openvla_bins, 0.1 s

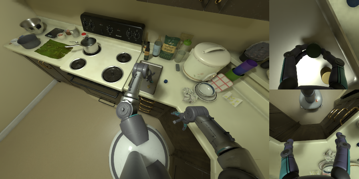R 252 180 517, 0 48 88, -40 -80 44, 83, tips 0 -50 96, 8 49 97, -8 49 97. L 162 -85 890, 32 25 92, 57 72 -39, 23, tips 0 17 96, 8 -17 96, -8 -17 97. Camera 765, 0 -48 -88

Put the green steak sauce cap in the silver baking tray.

128 128 128 128 128 128 255 128 128 128 128 128 128 128 128 128 128 129 129 128 128 128 67 128 132 129 128 125 129 128 125 129
